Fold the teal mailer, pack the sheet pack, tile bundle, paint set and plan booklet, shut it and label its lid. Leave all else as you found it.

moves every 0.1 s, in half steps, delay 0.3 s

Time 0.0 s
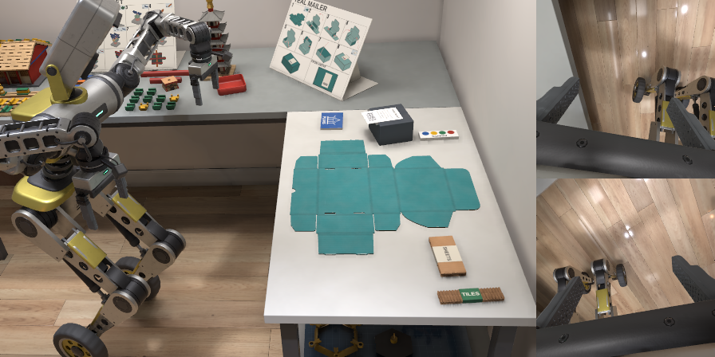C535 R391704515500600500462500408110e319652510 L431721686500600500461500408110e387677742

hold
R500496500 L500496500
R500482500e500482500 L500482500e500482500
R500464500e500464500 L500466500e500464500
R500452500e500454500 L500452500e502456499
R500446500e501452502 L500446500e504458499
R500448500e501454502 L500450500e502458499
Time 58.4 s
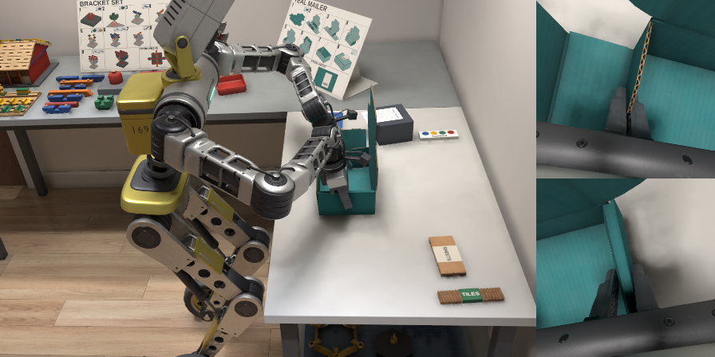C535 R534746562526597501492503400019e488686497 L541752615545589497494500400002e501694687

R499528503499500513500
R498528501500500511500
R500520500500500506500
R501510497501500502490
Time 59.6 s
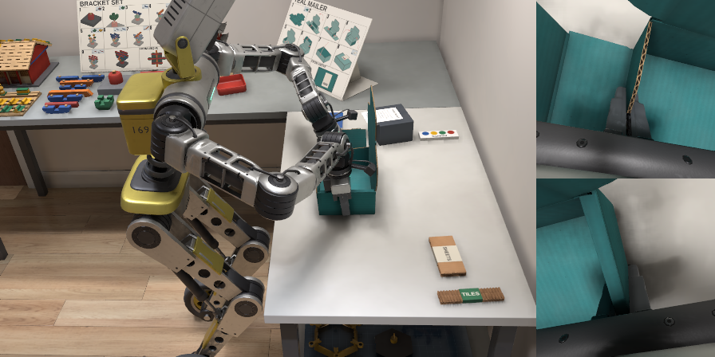C535 R532752561513599499493500400008e489689500 L540752615544590497494500400002e501694687

R505500496498500494513
R509492490491502482500
R510484487484502470511
R513480484479506463500e504482500
R514480482477508462510e510484509
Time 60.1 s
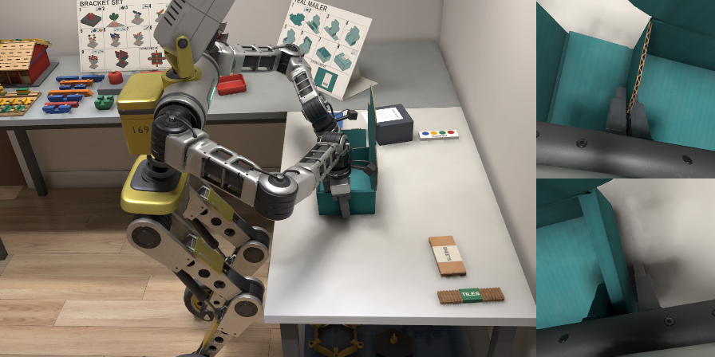C535 R533752561514599498492499400021e489689500 L540752615544590497494500400002e501694687

R512482482477508462500e509496512
R509488484480508465500
R508500486483508474500
R504512488488508485500
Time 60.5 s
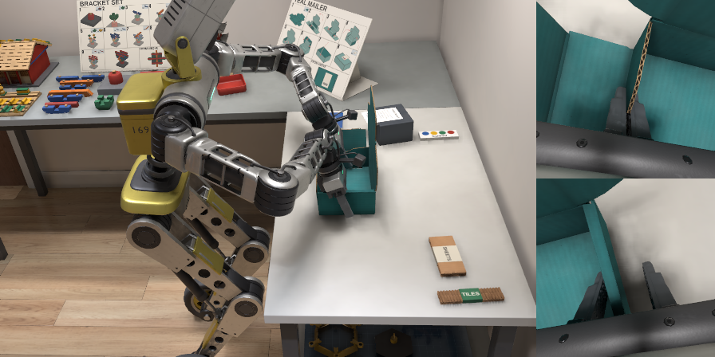C535 R535748558538591484487488402042e489686500 L540752615544590497494500400002e501694687

R504522488
R502530489
R501540487
R501546487
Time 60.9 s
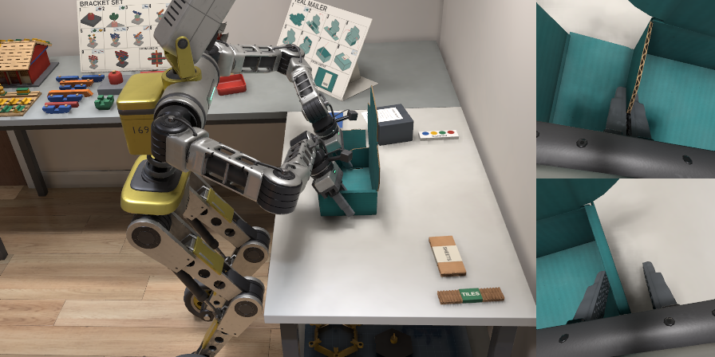C535 R536747556554579472479480404043e491688503 L541752615544590497494500400002e501694686

R501546487494502502503
hold
hold
R504542488497502497500
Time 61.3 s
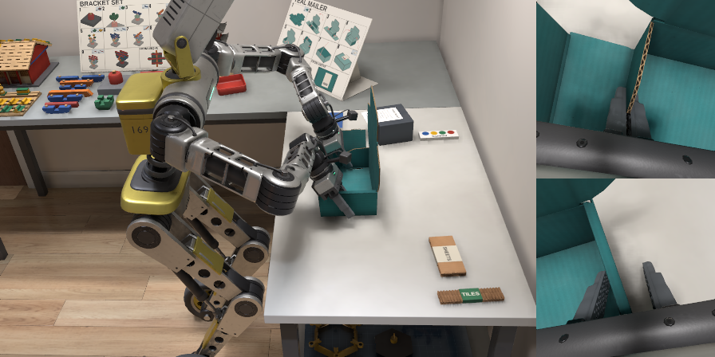C535 R536748556554579473479481404043e491689503 L541752615544590497494500400002e501694686

hold
hold
R505514485
R506494483e499492496
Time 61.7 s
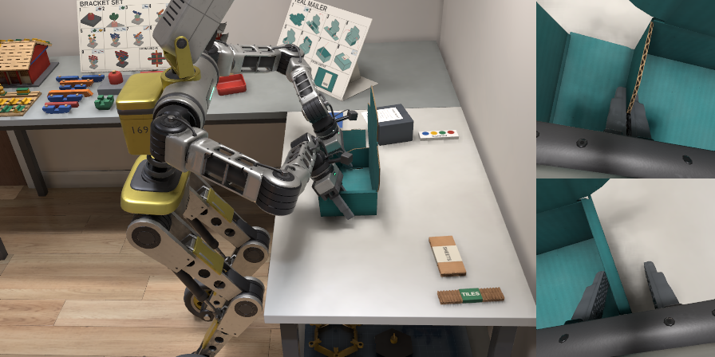C535 R536749556552581472479480404046e491689503 L541752615544590497494500400002e501694686

R506490478e497488493
R505498479497500493497
R503508481
R504518483
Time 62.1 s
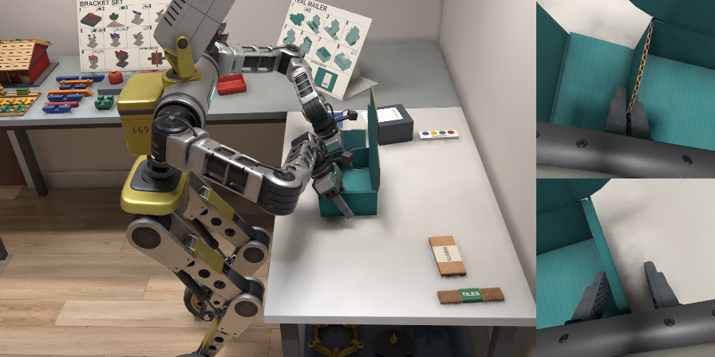C535 R536748556551581471479479404047e491688503 L541752615544590497494500400002e501694686

R502526484
R502536482
R502544482
R501550480
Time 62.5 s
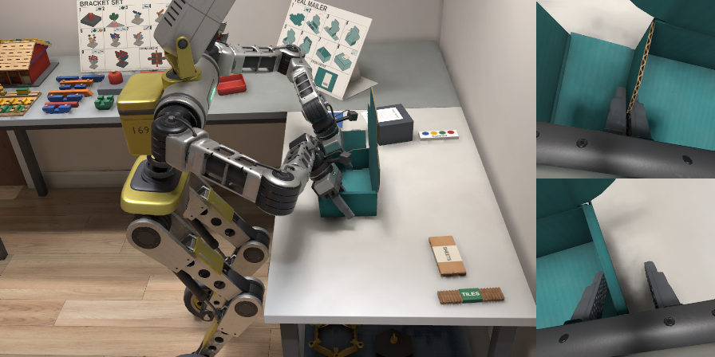C535 R536748555554579473480481404047e490688501 L540752614544590497494500400002e501694686

R501550480
R501550480
hold
R503546480
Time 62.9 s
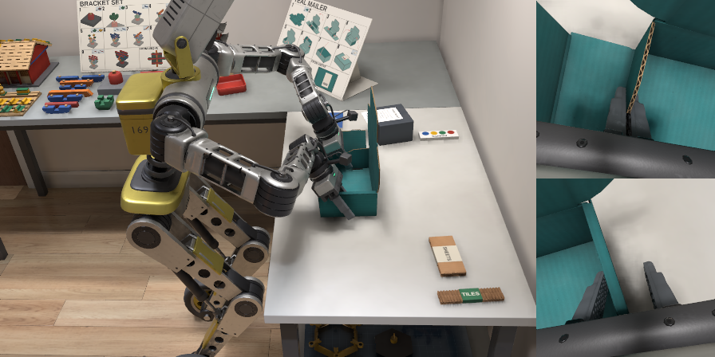C535 R536748555554580474480482404045e490688501 L540752614544590497494500400002e501694686

R503540481491504499491
R508516493496500501500
R513492501503496503482
R516490509511492502500
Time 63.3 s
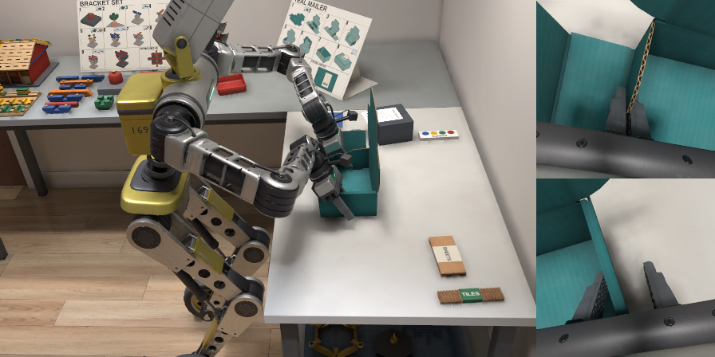C535 R536749555553581475480483404045e489688501 L540752614544590497494500400002e501694686

R514500509516490502491e489490483
R508512514519490503500
R507514512517492506492
R504510509512494504492
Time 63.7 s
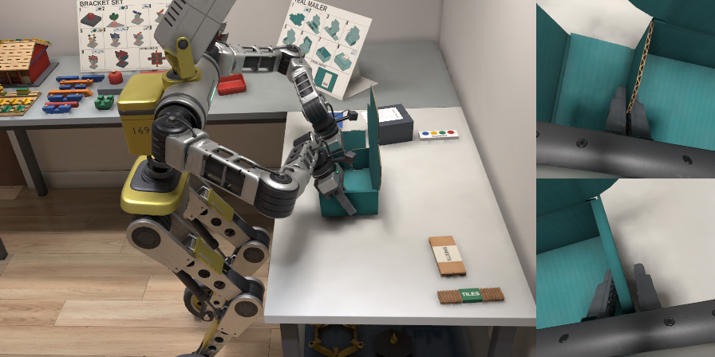C535 R537747557551584483486488402023e489687499 L541752614544590496494498400002e501694687

R504508500503500503500
hold
R502506499499502503497
R502514499499502503497
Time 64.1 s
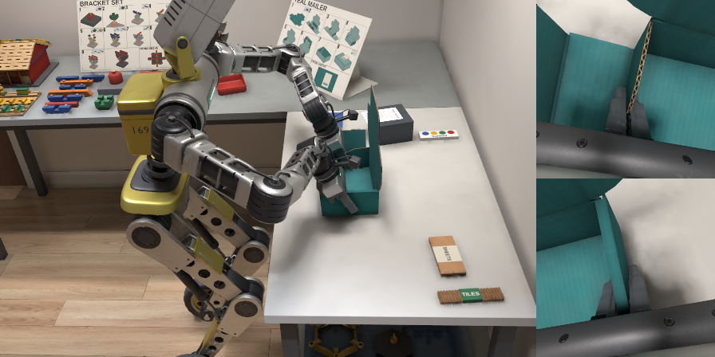C535 R538749560550587497494500400009e486687495 L541752615544590497495500400002e501694686

R502524499499504503497
R502534499499504503497
R502544499
hold
hold
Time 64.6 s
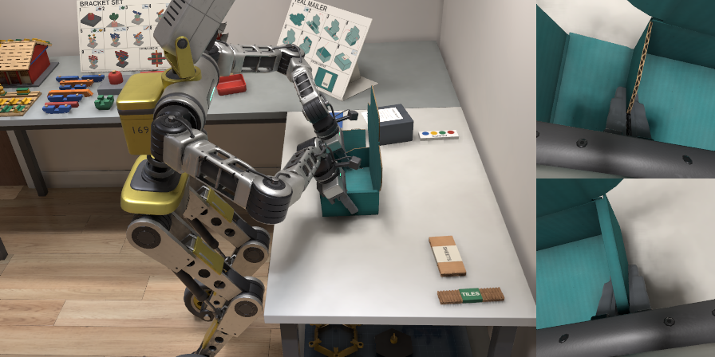C535 R538749560550587497495500400009e486687495 L541752615544590498495500400002e501694686

hold
hold
R502540499
R502538499
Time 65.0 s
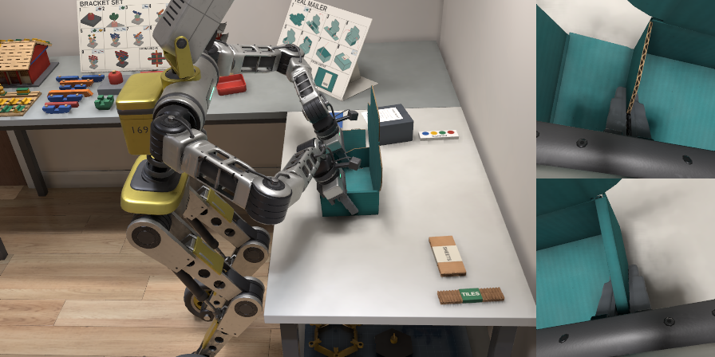C535 R538750560550586497495500400009e486688496 L541752615544590498495500400002e501694686

R500530500501502502500
R500518500500500500506
R500514500
R501510502 L497510503498502501514
R501508502 L498508501499502498500
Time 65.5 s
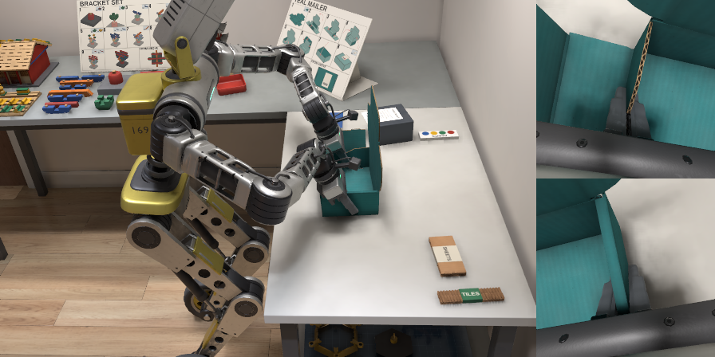C535 R538750560550587497495500400009e485688495 L541752615544590498495500400002e501694686

L499502496499500496500
L498494479499498498500
L497486465501500502500
L500484466499500503500
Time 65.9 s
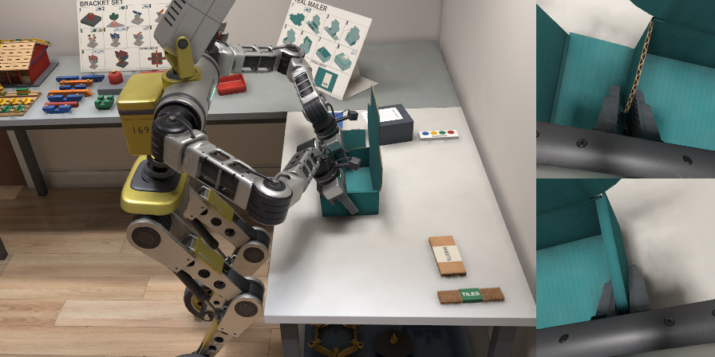C535 R538750560550587497495500400009e485688495 L541752615544590498495500400016e501694686

L500484478500500504500
L499472503501500508500
L500454522501500513504e501466519
L497440531501500513500
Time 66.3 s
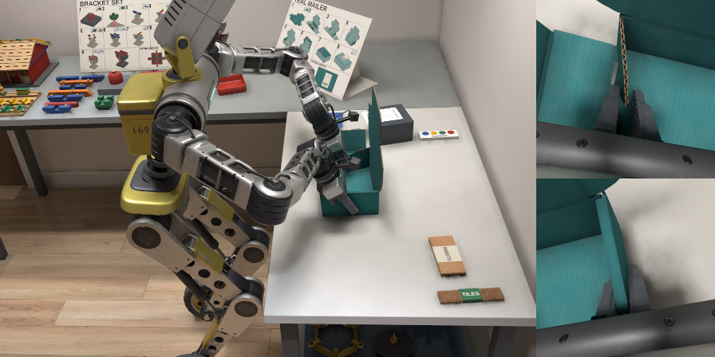C535 R538750560550587497495500400009e485688495 L540749609543590498495500400016e503694682

L494436528500500515510
L490436530500500517500
L489440537501500519508
L493450559501500519500
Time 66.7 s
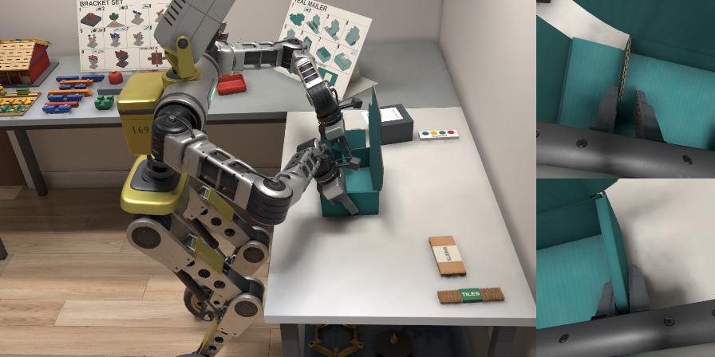C535 R538750560550587497495500400009e485688495 L539739613535594498495500400026e504688684

L501466584501500519508
L505484601501500519500
L507500607503500518503e457490560
L511522594502500516500e463494547
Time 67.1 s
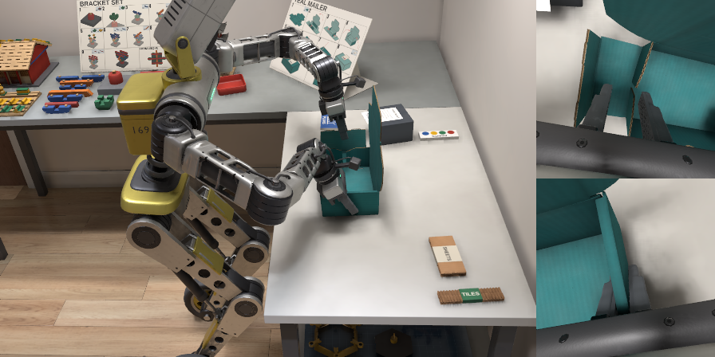C535 R538750560550587497495500400009e485688495 L538727624522597498495499400042e501682690

L512544575503500512500
L509568546501500508500
L506582521
L505586502499500503500
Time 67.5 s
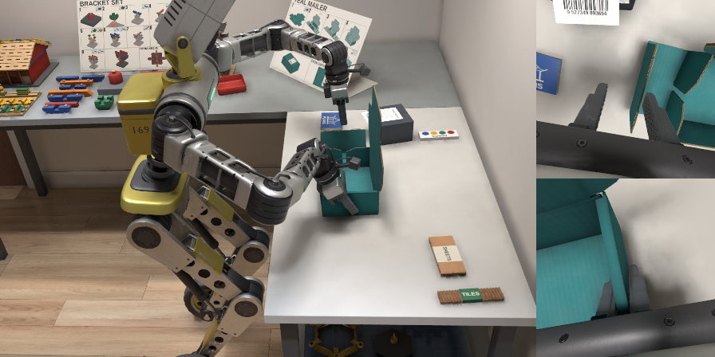C535 R538750560550587497495500400009e485688495 L539728644510599499495499400045e493680702

L502578493496500501500
L500548494
hold
hold
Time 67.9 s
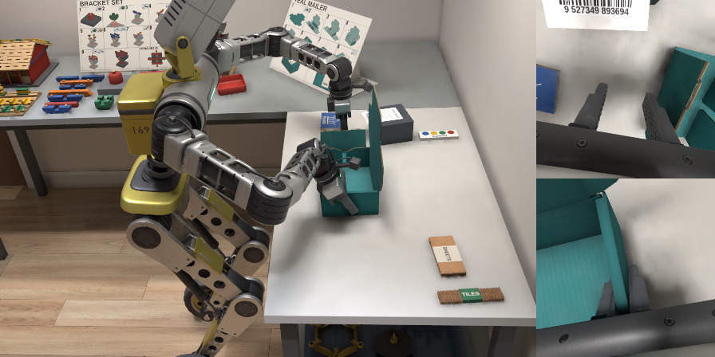C535 R538750560550587497495500400009e485688495 L540745648506600498495499400045e490686704

hold
L503516492502500499500
L505530481504500499500
L502526473
L500510472498500501500
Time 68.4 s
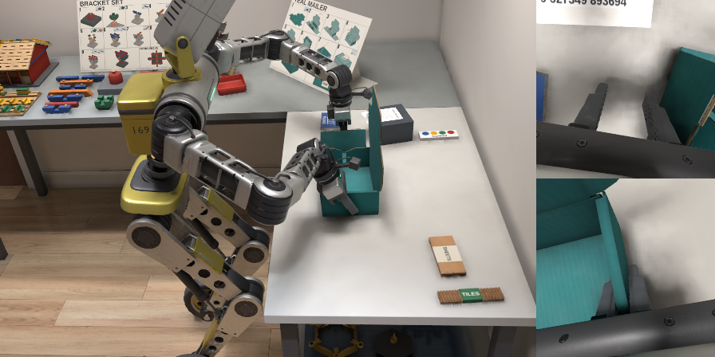C535 R538750560550587497495500400009e485688495 L540749648507600497495498400045e490688704

L500494478484502502500
L500484478467504502500
R501508502 L499476481454504503500
L499472477448504503500
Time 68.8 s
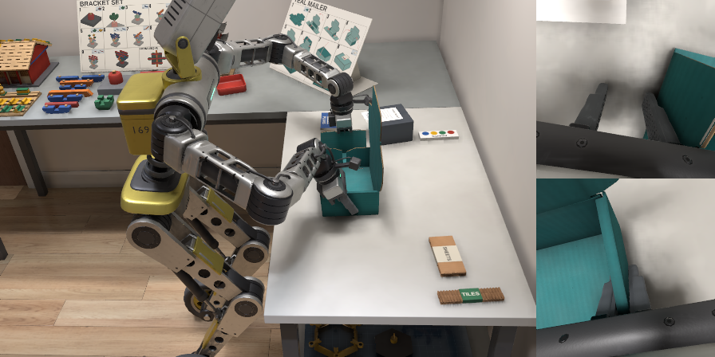C535 R538750560550587497495500400009e485688495 L541753644507600499496499400044e492690700

L499470470451504500500
L498468462456504498500e478500520
L499468453462504496500
L497474449464504497500
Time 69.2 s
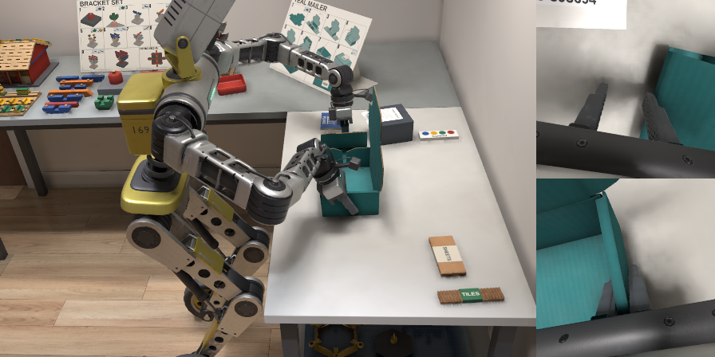C535 R538750560550587497495500400009e485688495 L541749640505595470494471405045e486691706

L499482449467504498500
L497486449469504497500
L495482459469504497500
L491478471473504496500
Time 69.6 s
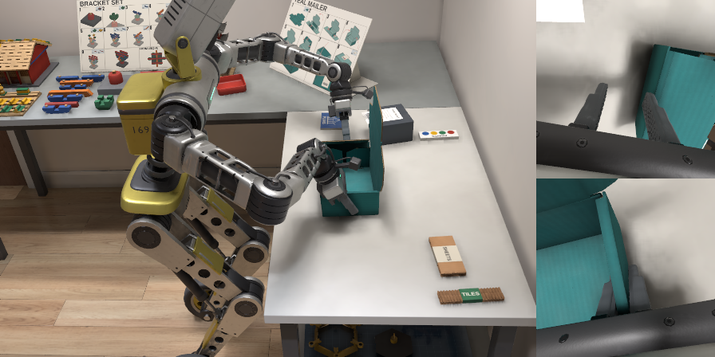C535 R538750560550587497495500400009e485688495 L541742632506583444491445417045e483692709

L494480472490502495500
L494484462511498496500
L495488455525496492500
L498492458532494489500
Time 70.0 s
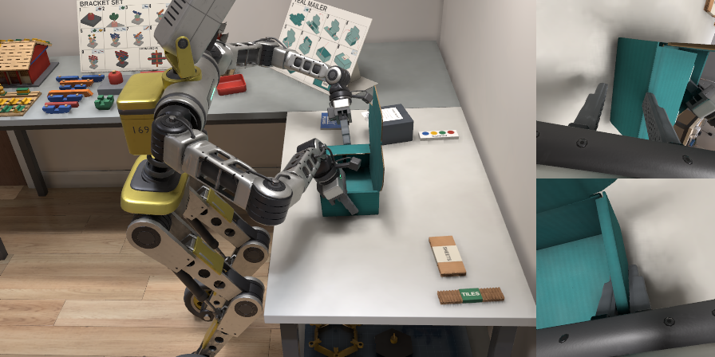C535 R538750560550587498496500400009e485688495 L540739623506569428487429431045e481696709

L501496465536494488500
L503500475539492489500
L505504485541490488500
L505508490541490488500e544474453
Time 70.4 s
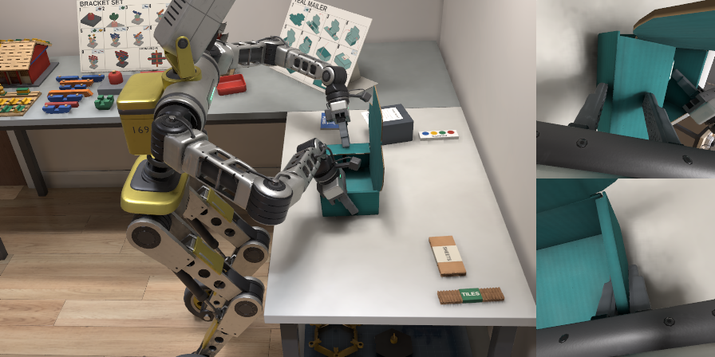C535 R538750560550587497495500400009e485688495 L539736615511578439485440421045e487694705

L506514493538490487500
L505518496534490489497
L504524499531490490500
L502530499527492492497
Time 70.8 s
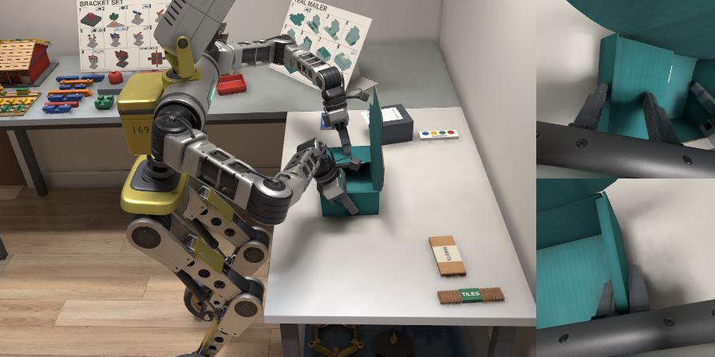C535 R538750560550587497495500400009e485688495 L539736611522591465487467406045e497689695

L503538501522492491500
L503546501516494492497
L503550501509496494500
L503548501503500497494
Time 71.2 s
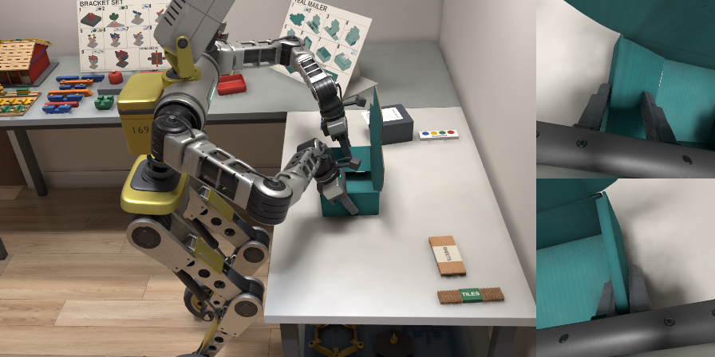C535 R538750560550587497495500400009e485688495 L540740611532594489492491401040e503687686

L501534504
L497522503498500501485
L499514509
L497514510501502502490
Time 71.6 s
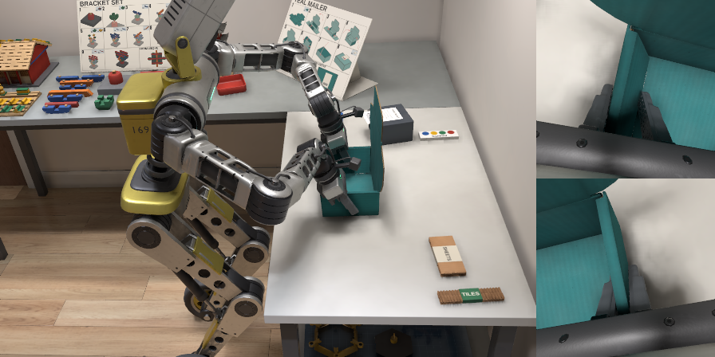C535 R538750560550587497495499400009e485688495 L541748612538593499495501400033e504690682

L499514513503502501490
L498514516505500502490
L499514513505500502490
L499514509505500502492
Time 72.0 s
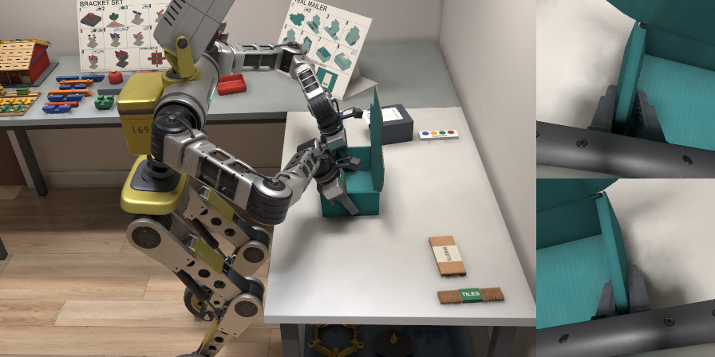C535 R538750560550587497495499400009e485688495 L541749613538592496495498400022e503691684

L498514505503500503493
L499514503503500503495
hold
hold
